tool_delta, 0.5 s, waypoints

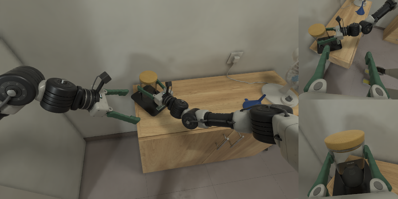R -9 597 603, -61 10 78, 79 0 62, 103. L -75 459 342, 67 65 35, 38 10 -92, 124. Camera 730, 0 77 63, 100 0 0

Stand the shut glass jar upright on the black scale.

R502500491500499500521 L500500500
